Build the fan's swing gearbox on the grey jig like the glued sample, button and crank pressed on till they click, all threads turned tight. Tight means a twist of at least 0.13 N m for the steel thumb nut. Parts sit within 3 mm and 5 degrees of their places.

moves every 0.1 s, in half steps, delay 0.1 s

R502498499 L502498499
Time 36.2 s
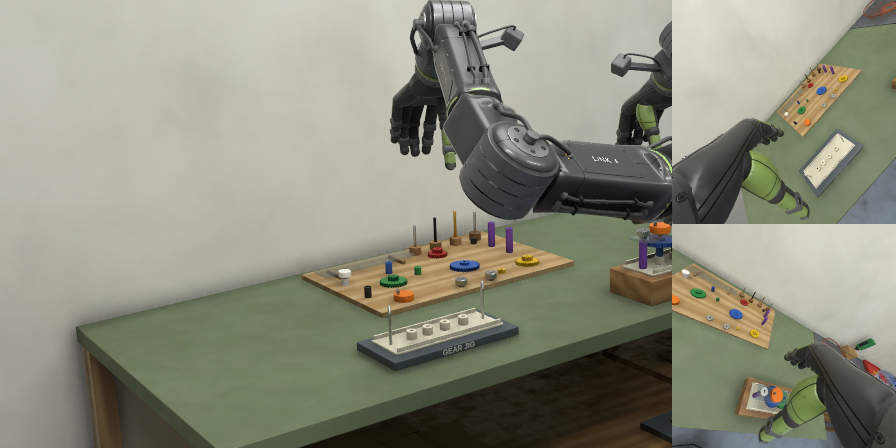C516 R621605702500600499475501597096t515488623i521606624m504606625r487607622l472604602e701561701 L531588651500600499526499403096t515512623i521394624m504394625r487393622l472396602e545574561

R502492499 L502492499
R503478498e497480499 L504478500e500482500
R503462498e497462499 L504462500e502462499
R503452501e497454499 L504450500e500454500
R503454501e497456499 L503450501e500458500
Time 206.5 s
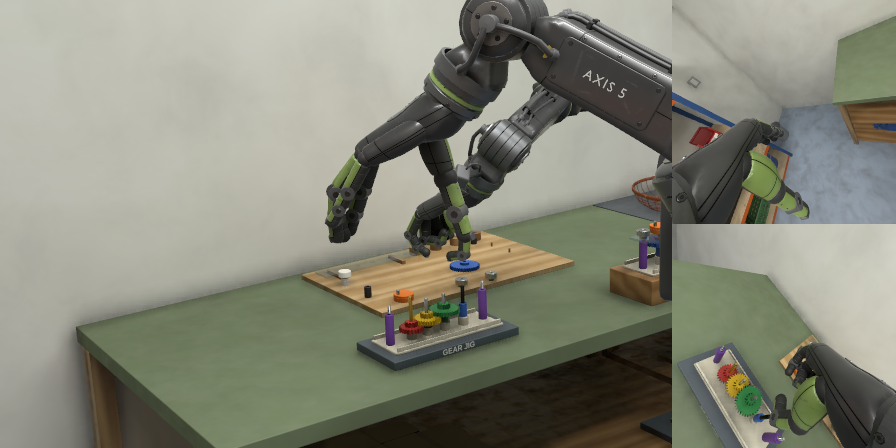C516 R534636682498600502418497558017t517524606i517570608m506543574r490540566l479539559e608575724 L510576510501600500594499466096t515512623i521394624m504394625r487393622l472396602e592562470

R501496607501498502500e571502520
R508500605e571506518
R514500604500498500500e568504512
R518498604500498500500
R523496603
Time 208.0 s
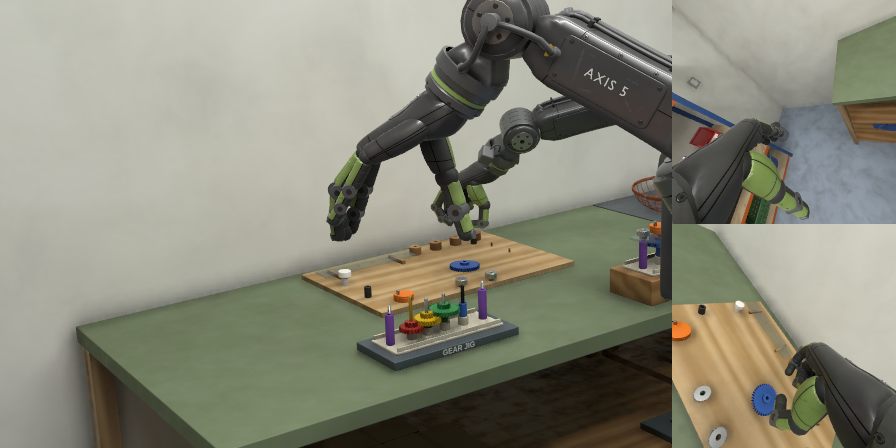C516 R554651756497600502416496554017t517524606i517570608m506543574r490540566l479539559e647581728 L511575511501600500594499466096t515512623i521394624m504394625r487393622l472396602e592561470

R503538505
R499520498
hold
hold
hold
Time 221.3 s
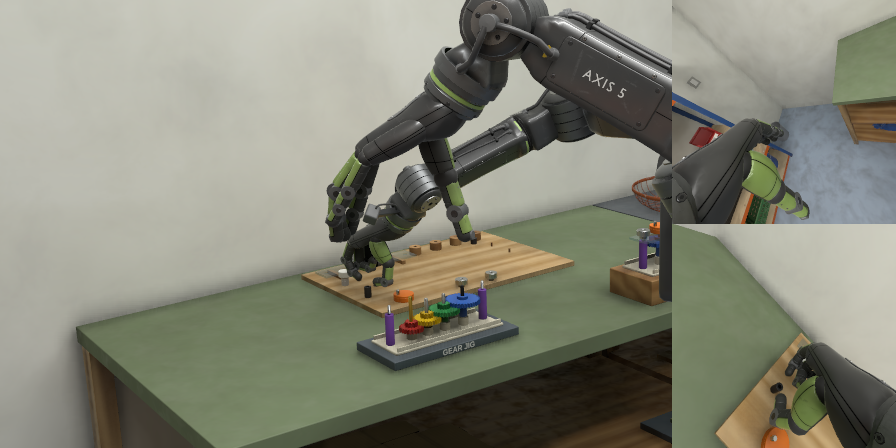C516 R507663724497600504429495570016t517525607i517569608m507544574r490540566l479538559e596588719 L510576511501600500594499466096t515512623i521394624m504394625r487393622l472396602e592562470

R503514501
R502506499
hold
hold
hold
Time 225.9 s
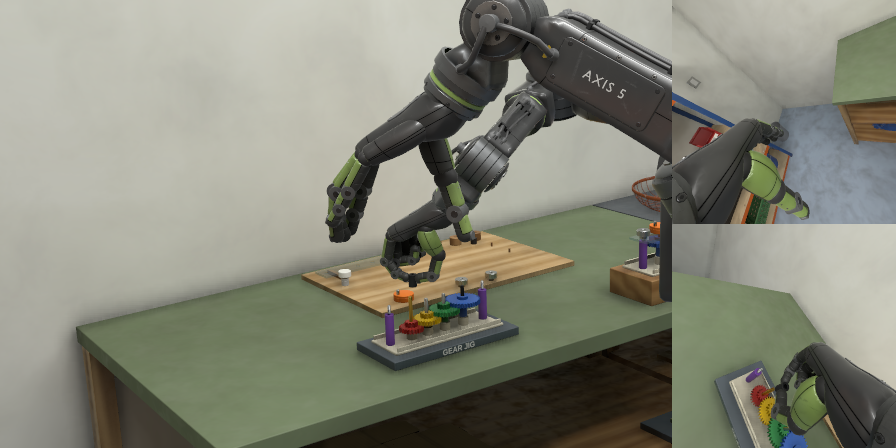C516 R521642664496600501411496545003t518530607i519553608m506544566r490541560l479541554e588577714 L510576510501600500594499466096t515512623i521394624m504394625r487393622l472396602e592562470

R494524506495500499500
R498522504
R501514502
R503506501
hold
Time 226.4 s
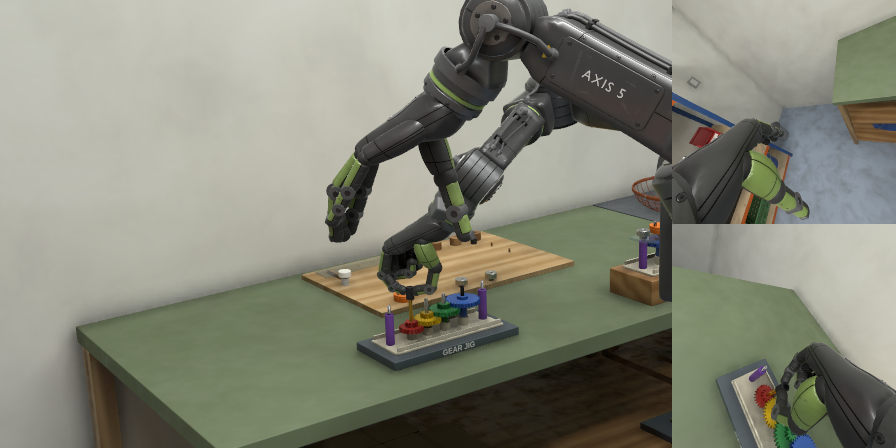C516 R520647664497600499411497545003t517530606i519553608m506544566r490542559l478541554e588580714 L510576511501600500594499466096t515512623i521394624m504394625r487393622l472396602e592562470

hold
hold
R503510501
R503524501
R503532501e495514496
R501532502e495512496
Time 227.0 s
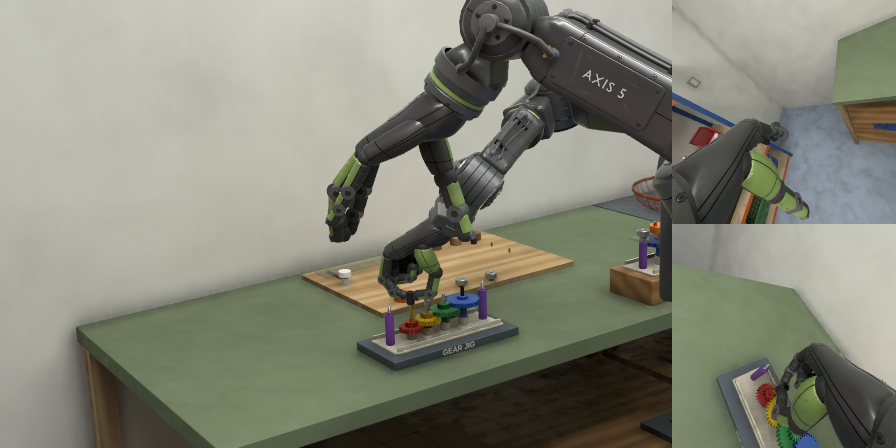C516 R521651664497600499411497545003t517530606i519553608m506544566r490542559l478541554e588582714 L510576510501600500594499466096t515512623i521394624m504394625r487393622l472396602e592562470

R501526502
R503518501
R503508501
hold
hold
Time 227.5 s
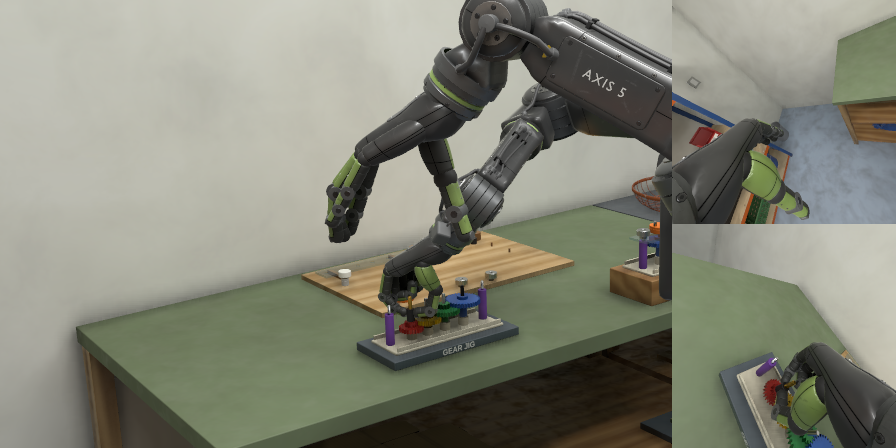C516 R520656664496600499411497545003t517530606i519553608m506544566r490542559l478541554e587585713 L510576510501600500594499466096t515512623i521394624m504394625r487393622l472396602e592561470

Rt500501500i501496498
Ri500499499
Rt500499500i500501500
Rt500496500i500503500
Rt499494500i499505500
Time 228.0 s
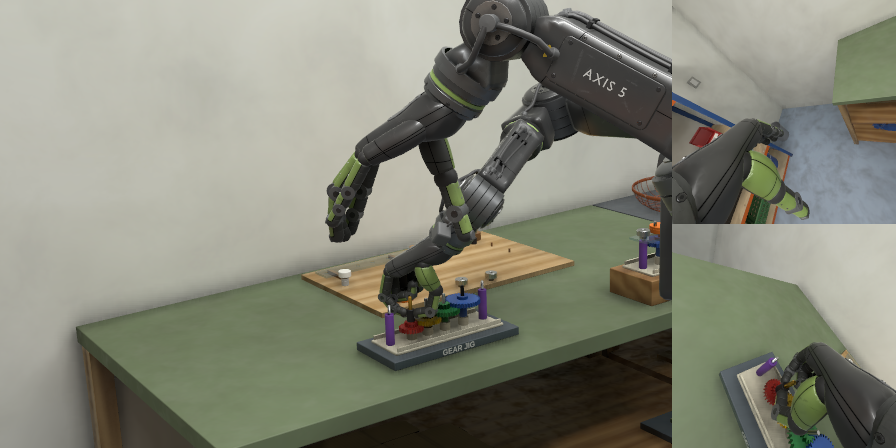C516 R520656664496600499411497545005t517529606i519554608m506544566r490542559l478541554e587585713 L510576510501600500594499466096t515512623i521394624m504394625r487393622l472396602e592561470

Rt499491501i498514499m500500504r500499503l500500502
Rt499497500i498511500m500500506r500498503
Rt500503500r501498504l501498503
Rt501506499m500500504r500499503l501498503
Rm500500503r500500502
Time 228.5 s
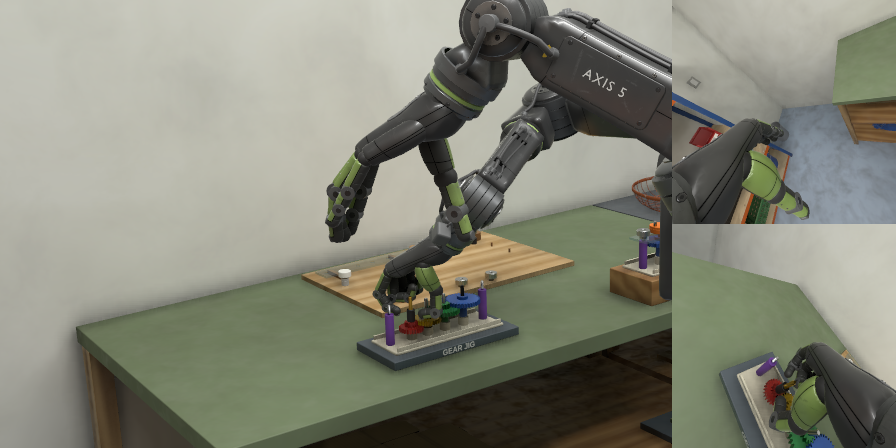C516 R520656664496600499411497545015t517525607i517567608m506544571r490540563l479540557e587585713 L510576510501600500594499466096t515512623i521394624m504394625r487393622l472396602e592561470

R503494501r500500502l500500502
R503476501l500500502
R503454501r500501502
R503428501
R504412502e509448506
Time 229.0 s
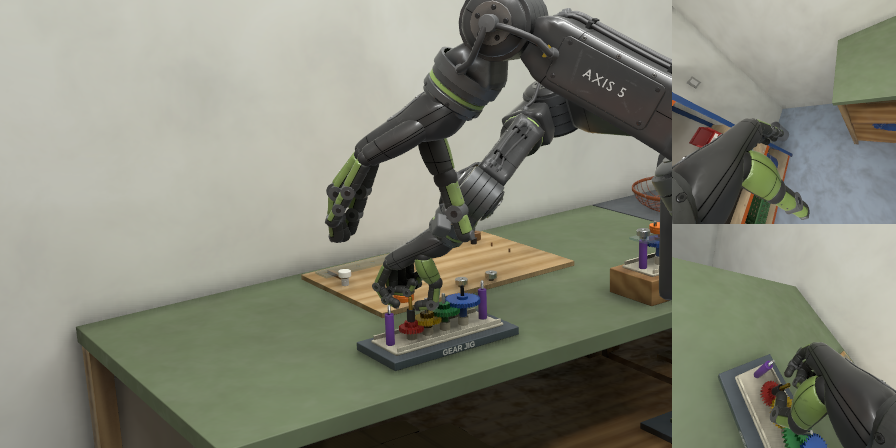C516 R521650664496600499411497545012t517528606i517567608m506544574r490540566l479539560e588580714 L510576511501600500594499466096t515512623i521394624m504394625r487393622l472396602e592561470

R506404513e519442512
R511410526500502500500e527452514
R522440557500508500500e550472528
R531470586500510500500e569490538
R534490603500512500500e580504540
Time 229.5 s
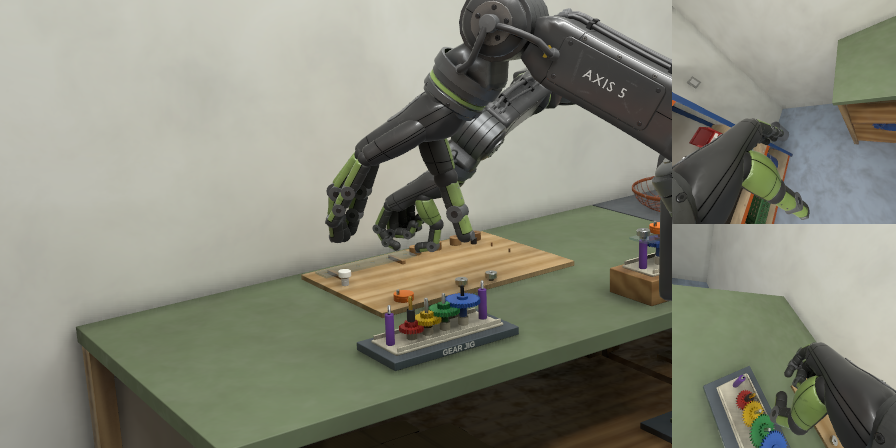C516 R523629672496600499412497548012t517528606i517567608m506544574r490540566l479539560e600571720 L510576510501600500594499466096t515512623i521394624m504394625r487393622l472396602e592561470

R535498605500512500500e582506535
R535500605502512499500e580504529
R536498602502514499500
R535496600501514502500
R536498602501512502500
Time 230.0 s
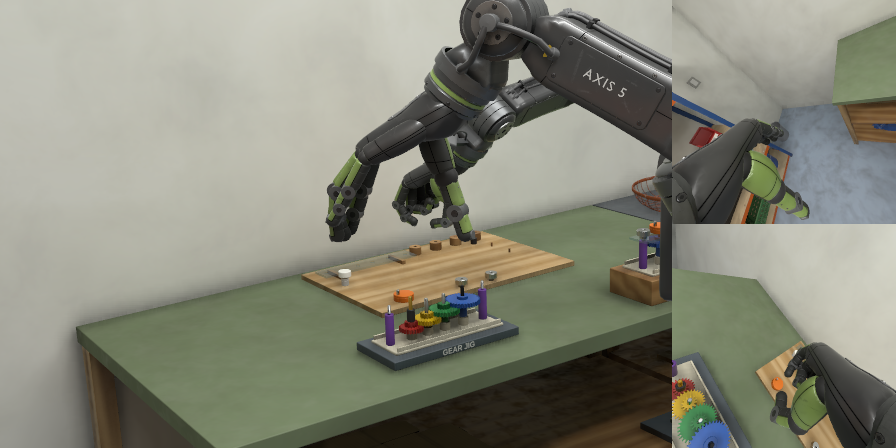C516 R532629700496600500419497558012t517528606i517567608m506544574r490540566l479539560e621573728 L510576511501600500594499466096t515512623i521394624m504394625r487393622l472396602e592562470

R536500602502512499500
R535500605502512499500
R534498603502512499500e555502502
R534498603500514500500
R535498600501514502500
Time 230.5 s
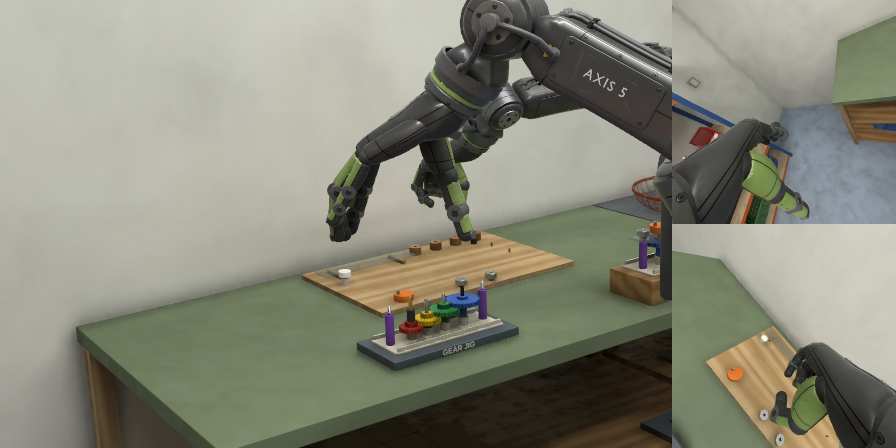C516 R542629728497600501426497567012t517528606i517567608m506544574r490540566l479539560e637575729 L511576511501600500594499466096t515512623i521394624m504394625r487393622l472396602e592562470

R536500602503512501500
R535498600502512499500
R533498601500514500500
R533502601503514501500
R533506601503512501500
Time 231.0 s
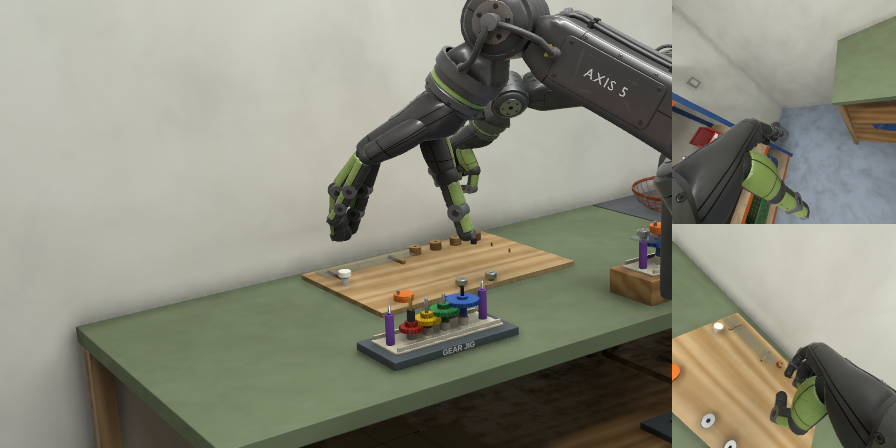C516 R551629756497600502434496575012t517528606i517567608m506544574r490540566l479539560e645577729 L511575511501600500594499466096t515512623i521394624m504394625r487393622l472396602e592562470

R534514599502512499500
R533524597500512500500e495500499
R531538594501512502500e487500501
R529548587503512501500e480504502
R526562578502510499500e472510503
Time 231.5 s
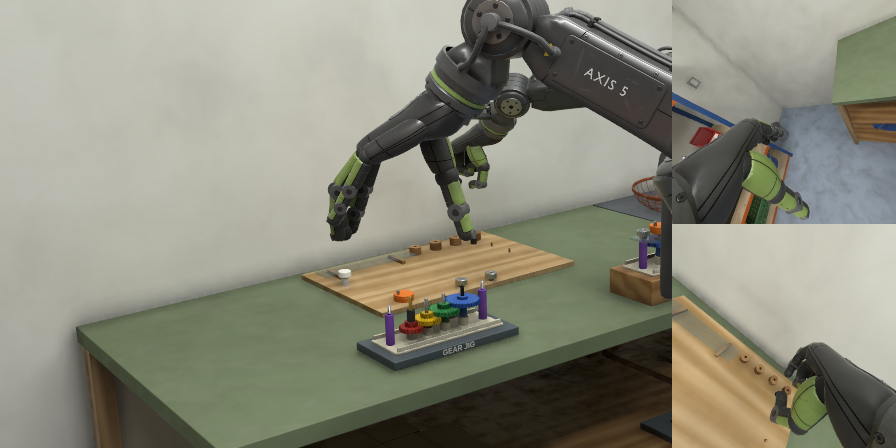C516 R560636782497600503443496582012t517528606i517567608m506544574r490540566l479539560e643578729 L511575511501600500594499466096t515512623i521394624m504394625r487393622l472396602e592561470

R521572566503508501500e464516503
R516578549503506501500e463520501
R510576529
R504560511
R502542503
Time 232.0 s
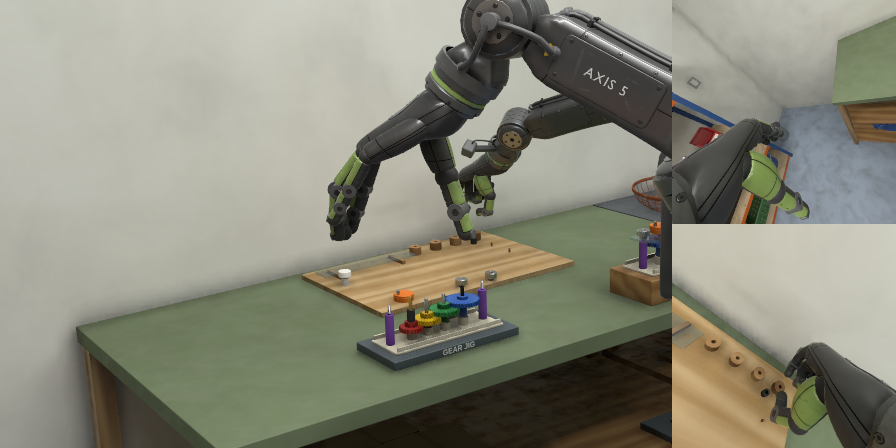C516 R564656796498600504448495585012t517528606i517567608m506544574r490540566l479539560e634583729 L511575511501600500594499466096t515512623i521394624m504394625r487393622l472396602e592561470

R500522500500502500500
hold
hold
hold
hold
hold
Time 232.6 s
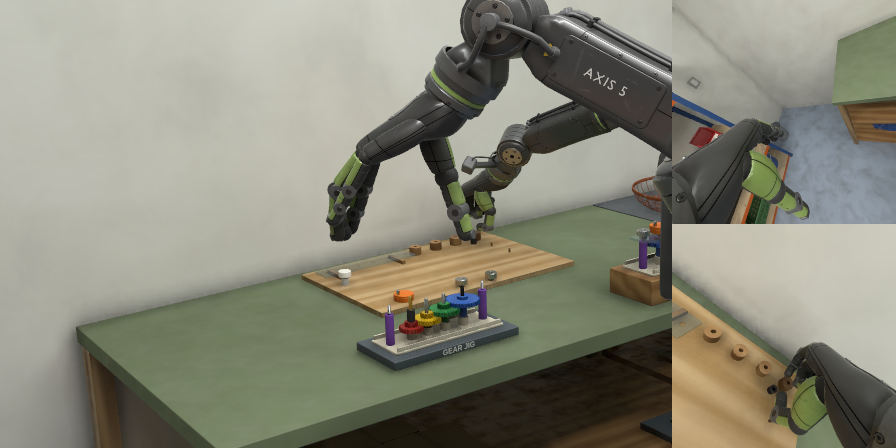C516 R564660796498600504448495585012t517528606i517567608m506544574r490540566l479539560e632584729 L511575511501600500594499466096t515512623i521394624m504394625r487393622l472396602e592561470

R501496497
R500496496
hold
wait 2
R500508500
R500520500
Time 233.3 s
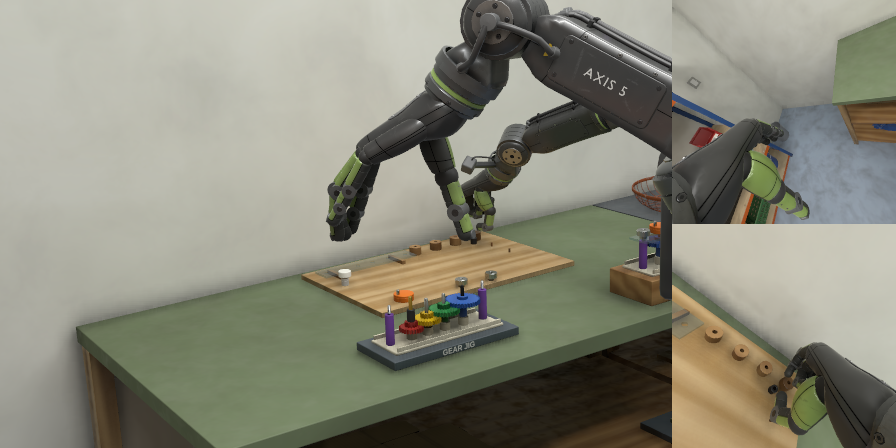C516 R564661796498600504448495586012t517528606i517567608m506544574r490540566l479539560e632584729 L511575511501600500594499466096t515512623i521394624m504394625r487393622l472396602e592561470

R500526500
R499526498
R499522498
R500516500
hold
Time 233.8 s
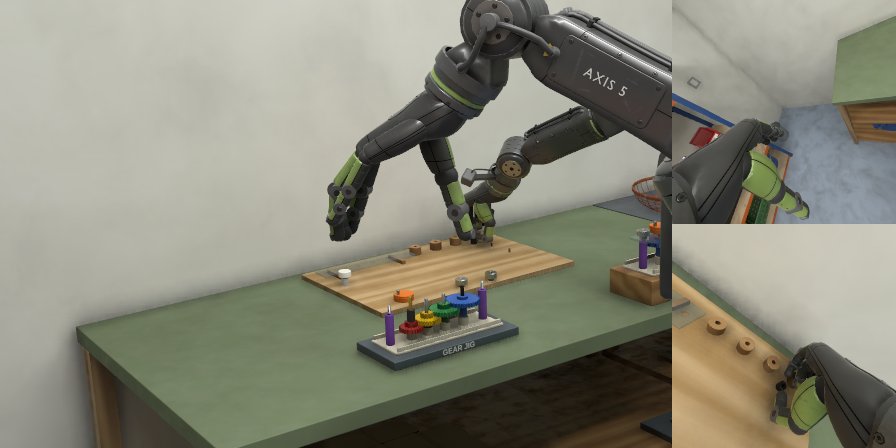C516 R564667796498600504448495585012t517528606i517567608m506544574r490540566l479539560e629587729 L511575511501600500594499466096t515512623i521394624m504394625r487393622l472396602e592561470

R502500499
hold
hold
Rt500504501i501494500
hold
Rt500504500
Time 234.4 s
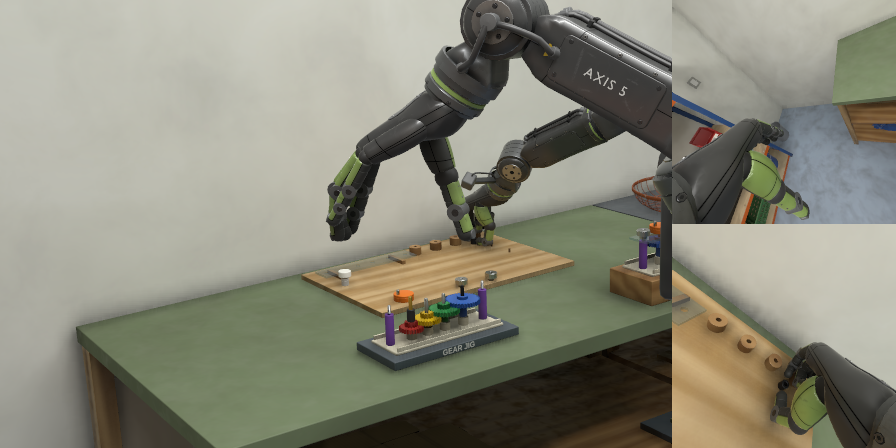C516 R564668796498600504448495585008t517530607i518563608m506544574r490540566l479539560e629588729 L511575511501600500594499466096t515512623i521394624m504394625r487393622l472396602e592561470

Ri501494500
Rt500502500i500495500
Ri500494500
Ri500499499
Rt500501498i500497498m500500499r500500499l500500499
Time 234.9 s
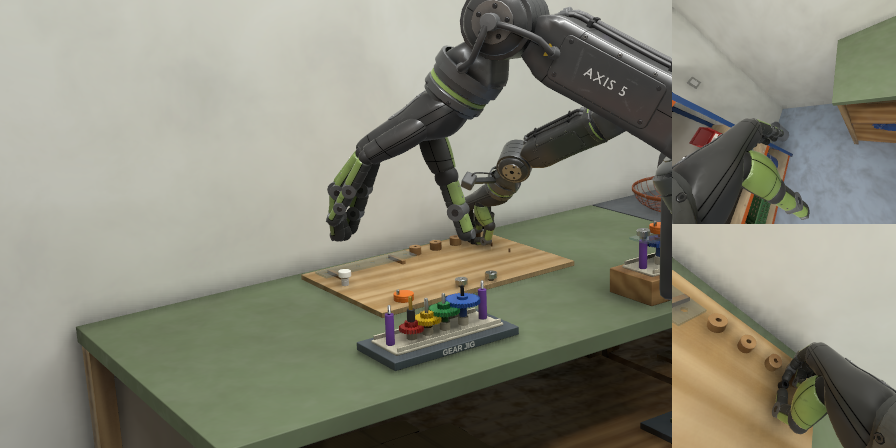C516 R564667796498600504448495585003t517532607i518557609m506544574r490540566l479539560e629588729 L511575511501600500594499466096t515512623i521394624m504394625r487393622l472396602e592561470

R501496497i501498498m500500497r500500497l500500497
R501482497t501503498i501496498
R501466497m500500497r500500497
R497444490500498500500i500497499m500500497r500500497l501501498
R492426479m500500497l501501498
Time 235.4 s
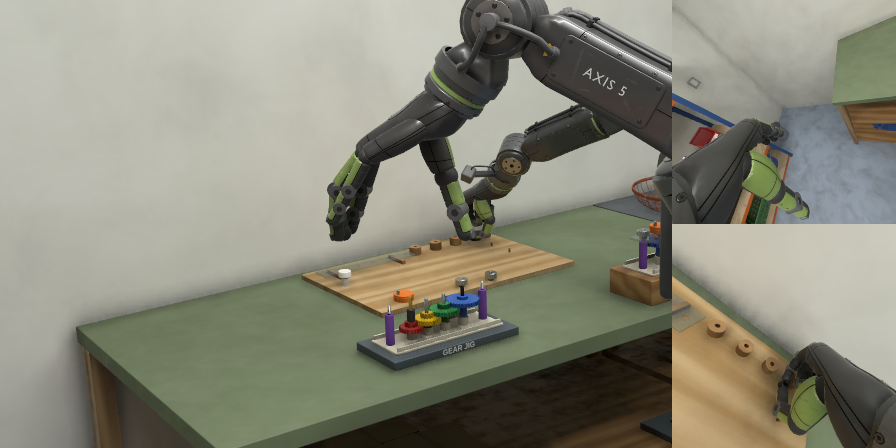C516 R563661795498600504448495585001t518534606i519557608m506544570r490540563l479539557e632585729 L511575511501600500594499466096t515512623i521394624m504394625r487393622l472396602e592561470

R484418458500494500500t500501499m500500497r500501497l501501498
R477422439500492500500i501496498l500501498
R471432424500492500500e531478500
R467444415500490500500m500500499r500501499e521482499
R463458408500488500500e511488498
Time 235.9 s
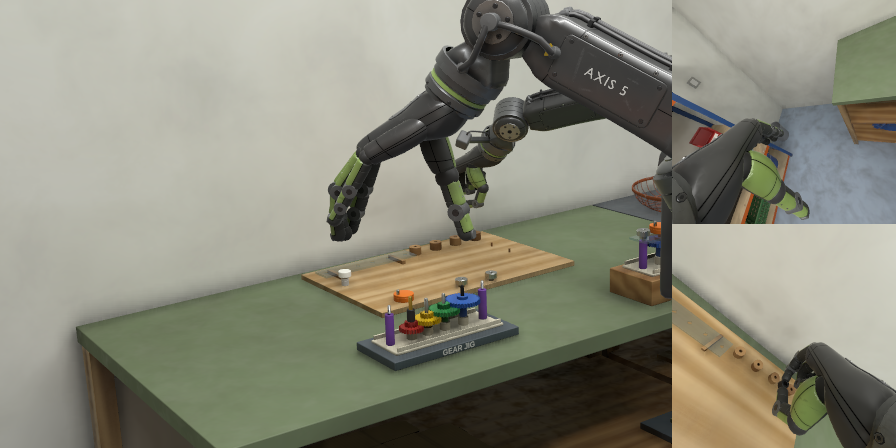C516 R555641776497600505441494581001t518534606i519557608m506544567r490542560l479541554e641579729 L511575511501600500594499466096t515512623i521394624m504394625r487393622l472396602e592561470

R463472403500488500500e503494498
R463482401497488499500e495496499
R465488400497488499500e491498501
R467494399500488500500e484496500
R468498398500488500500
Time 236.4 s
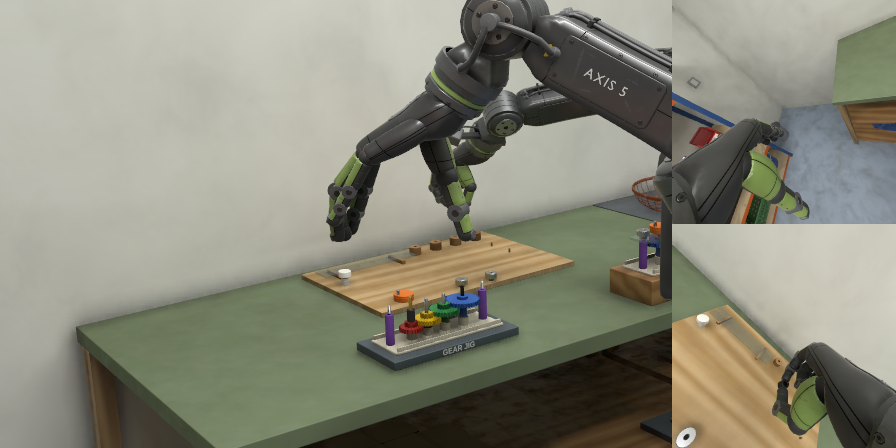C516 R546638749496600505433494574001t518534606i519557608m506544566r490542559l479541554e640577729 L511575511501600500594499466096t515512623i521394624m504394625r487393622l472396602e592562470

R470500397497488499500
R470500397497488499500
R472498395500488500500
R474500394500488500500e454490497
R475498396498488501500
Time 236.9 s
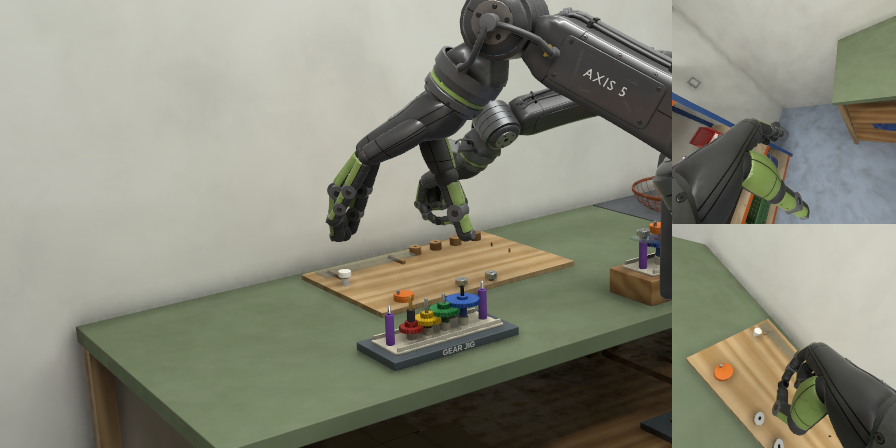C516 R538638721496600504425495566001t518534606i519557608m506544566r490542559l479541554e631576729 L511576511501600500594499466096t515512623i521394624m504394625r487393622l472396602e592562470

R477498397500488500500
R478500394499488498500
R478500394497488499500
R481498395498486501500e435494485
R484500395500486500500e426492477
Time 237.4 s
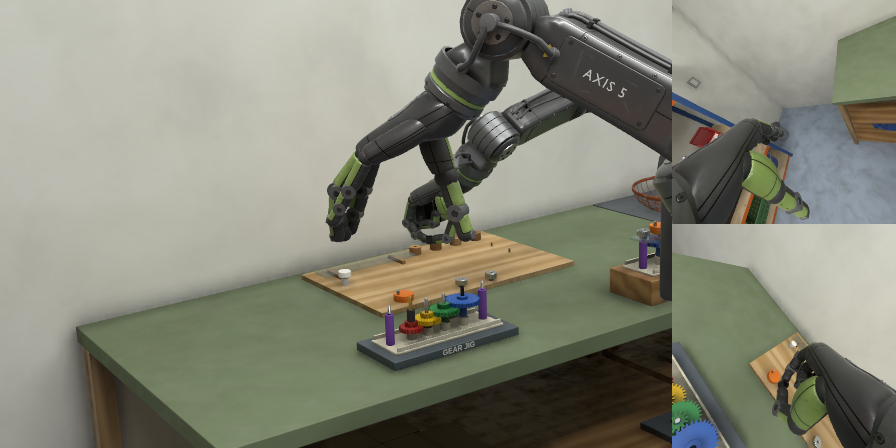C516 R532638695496600502418495558001t518534606i519557608m506544566r490542559l479541554e614575726 L510576511501600500594499466096t515512623i521394624m504394625r487393622l472396602e592562470

R484498395500488500500e423494474
R485502397499488498500e423500469
R489512408498488501500e431504467
R492524425498490501500e441512468
R497534457
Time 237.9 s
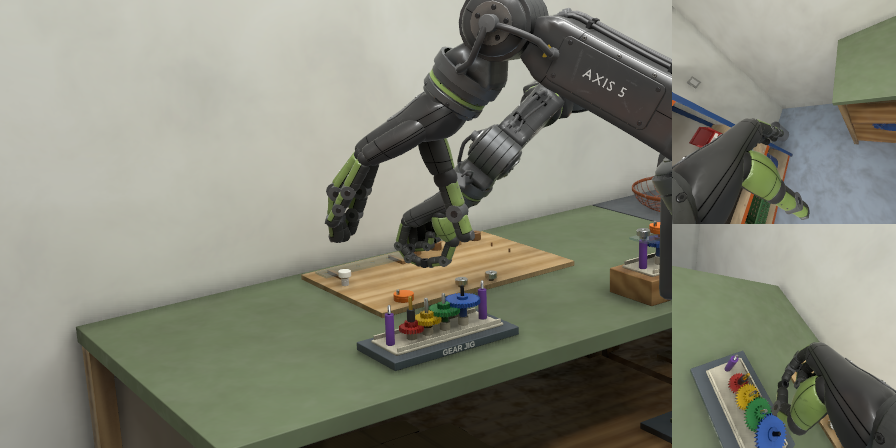C516 R528641669496600502413495549001t518534606i519557608m506544566r490542559l479541554e595576718 L510576510501600500594499466096t515512623i521394624m504394625r487393622l472396602e592561470

R501532486500498500500
R503520501
hold
hold
R503498501
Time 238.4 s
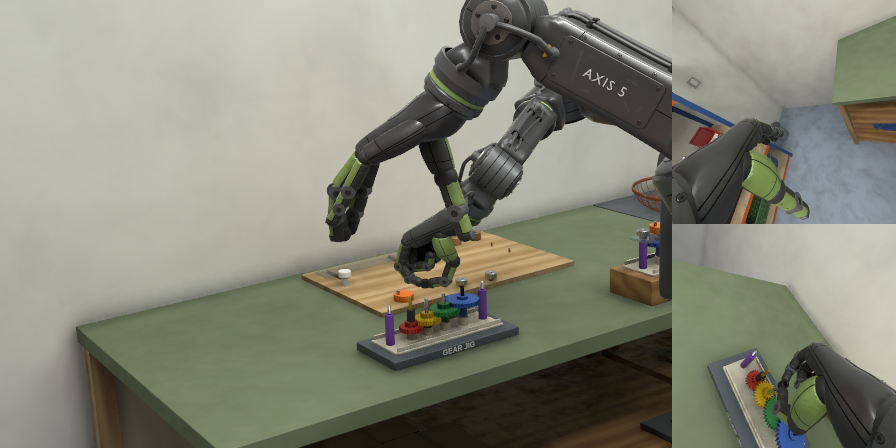C516 R528645668496600502412495548001t518534606i519557608m506544566r490542559l479541554e593579717 L510576511501600500594499466096t515512623i521394624m504394625r487393622l472396602e592561470

hold
hold
hold
R502498503
hold
R504498502
